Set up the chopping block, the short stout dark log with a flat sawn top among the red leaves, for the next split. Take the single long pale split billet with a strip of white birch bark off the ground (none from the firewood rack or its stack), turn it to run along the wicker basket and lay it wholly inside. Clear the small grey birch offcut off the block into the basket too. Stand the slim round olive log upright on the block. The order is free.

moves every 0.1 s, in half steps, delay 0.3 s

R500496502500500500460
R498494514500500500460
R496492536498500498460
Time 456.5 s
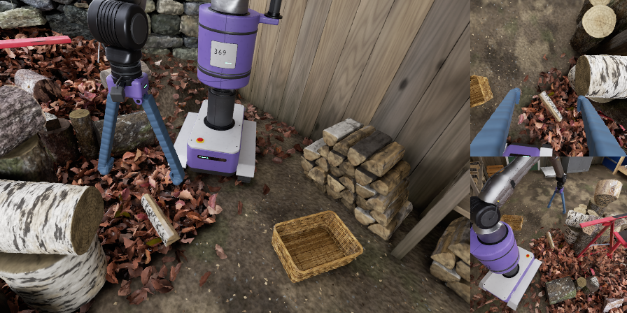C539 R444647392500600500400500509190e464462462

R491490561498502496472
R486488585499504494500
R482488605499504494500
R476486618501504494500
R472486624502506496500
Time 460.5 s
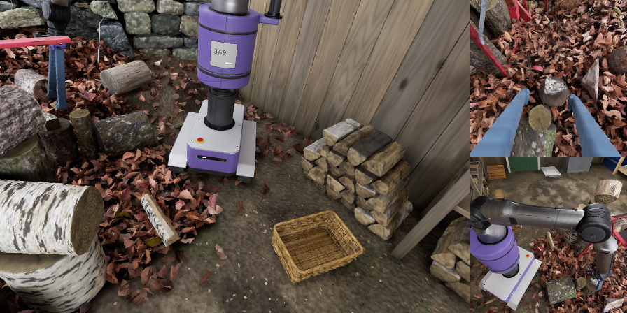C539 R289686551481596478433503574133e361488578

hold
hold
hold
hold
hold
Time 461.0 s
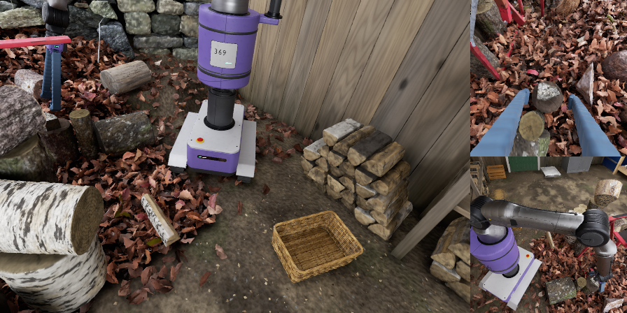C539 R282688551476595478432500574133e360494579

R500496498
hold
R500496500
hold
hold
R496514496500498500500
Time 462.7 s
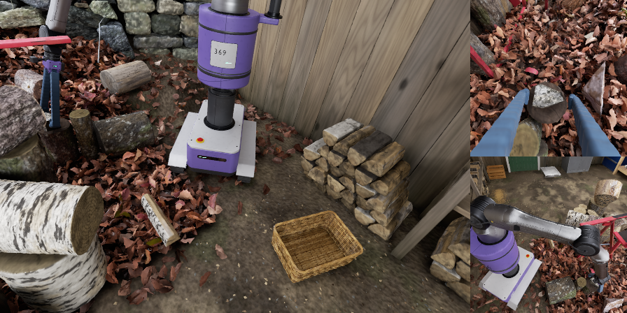C539 R276712546478595477429500570133e358519576

hold
R500498500500500500460
R500498500500500500460
R500496500500500500460
R502498500500500500460
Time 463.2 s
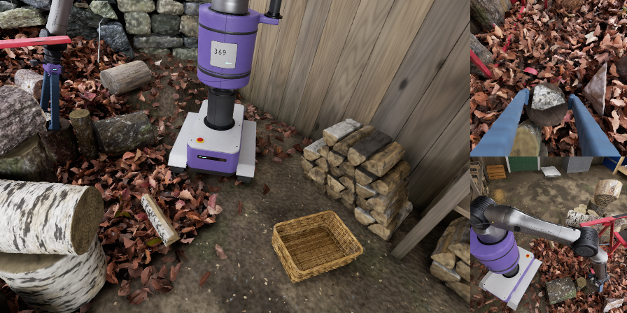C539 R275714545477594477429500570133e358523575

R500496500500500500490
R500498500500500500490
R500496500500500500490
hold
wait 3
R500476502
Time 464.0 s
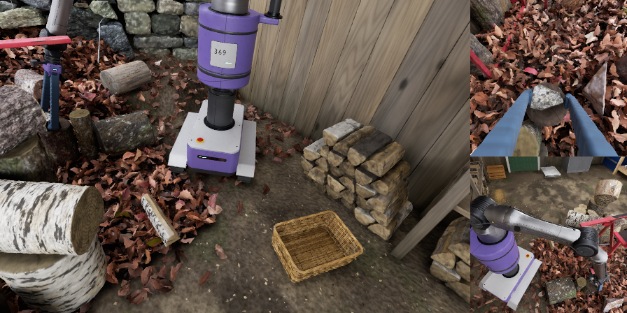C539 R275714545477594477429500570108e358523575

R500452502
R504428502
R510416501
R522410503
R532418506
R534438506
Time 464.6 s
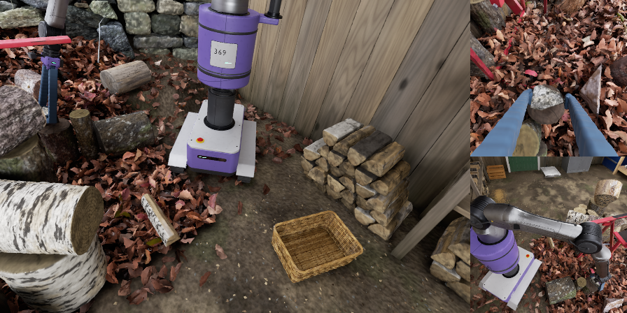C539 R275703545476594477429499571108e358514575

R526458505
R514476502
hold
R502498500
hold
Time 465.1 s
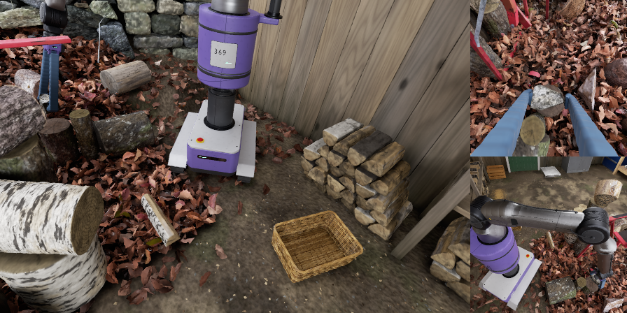C539 R282687546476594477429499570108e360493576

R504496500
R523496497500500496500
R547496493501500494500
R576498489503502490500
R598498485506502485500
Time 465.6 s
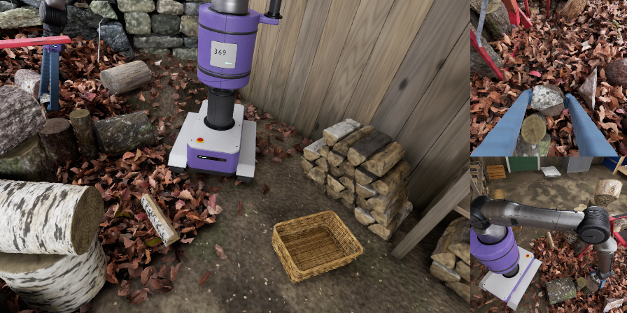C539 R283687546477595477429500570108e360492576

R617498481506500481500
R627500478506500481500
R632502477506500483500
R634502475506498481500
R632502475508496481500
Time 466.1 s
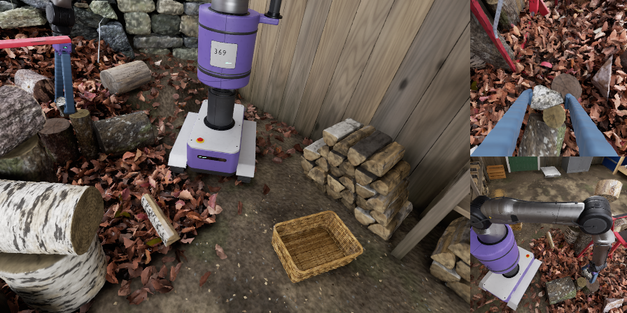C539 R308687543487597481430505571108e363485570

R632502473508496481500
R632502473508496483500
R630504473506494483500
R630504471508492483500
R630504469508492485500
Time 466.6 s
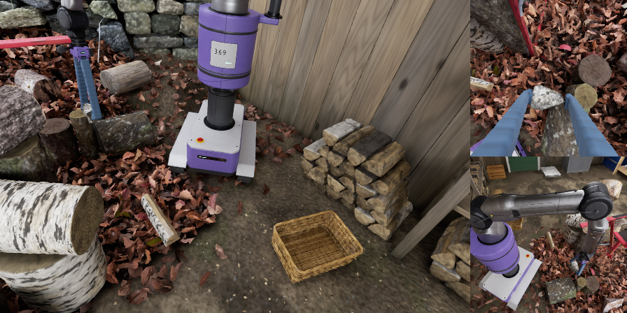C539 R343688536501599489430509571108e367478556

R629504467508492485500
R627504466508490485500
R627506466508486487500
R627506466509484489500
R625506466509484489500
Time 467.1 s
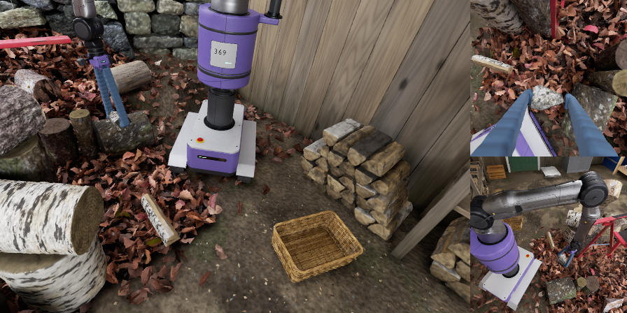C539 R378690528514599497426512566108e373477537

R623506464509484489500
R623506462509480489500
R621506462509478491500
R615506463507478493500
R609506462505476494500
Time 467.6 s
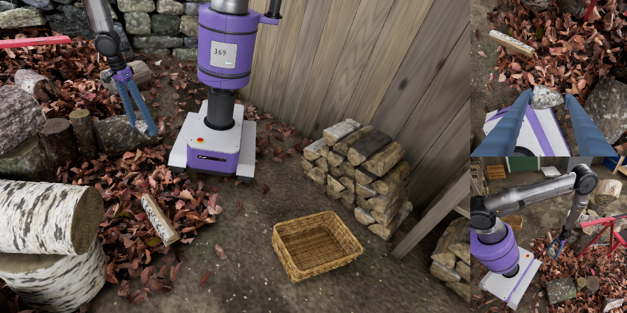C539 R413693518521597510418512555108e387481510

R603506464505476494500
R601506465504476496500
R597506465504476498500
R593506464502476498500
R591506462502474498500
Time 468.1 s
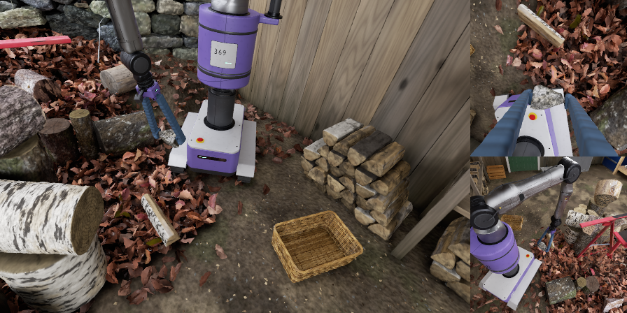C539 R444696508520595523407511536108e414487479

R591504462500474500500
R593506460500474502500
R591508460498476500500
R591508460498476500500
R591508460496476500500
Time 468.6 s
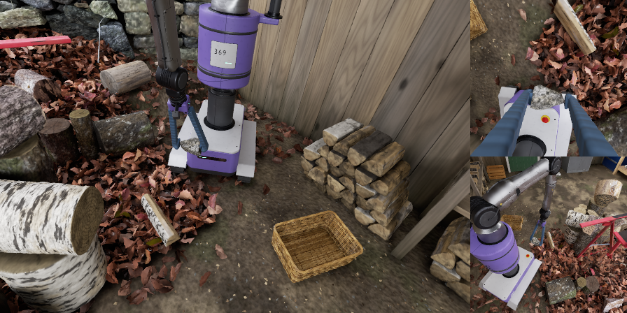C539 R471699498511595531401508512108e451491457

R594508456494476501500
R598510455494476501500
R602510449492476501500
R609512448490478501500
R613512447488480499500
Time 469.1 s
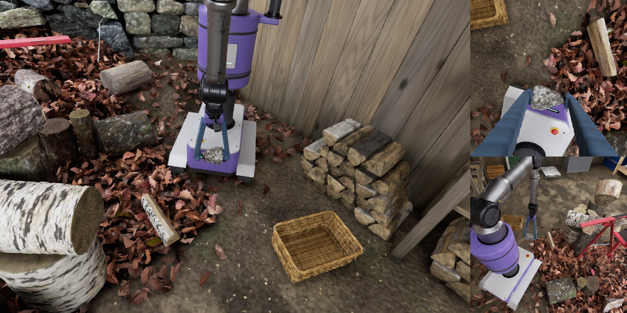C539 R497702487500595530401504487108e492493448

R615514445488480499500
R613514443488482497500
R613516443486484496500
R611516442484488496500
R613516443485488494500
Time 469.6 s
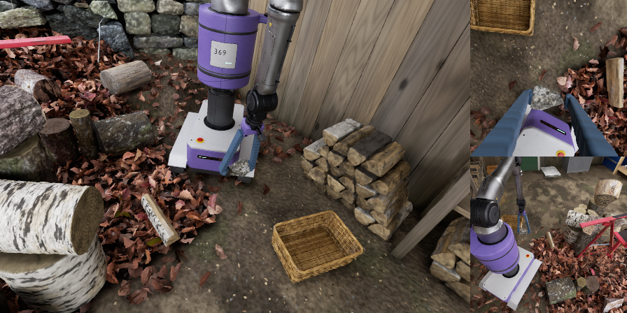C539 R528707473491597522406499466108e533495451

R612516440485490494500
R612516438485492494500
R612516438485492492500
R610518438483494490500
R610518434483496490500
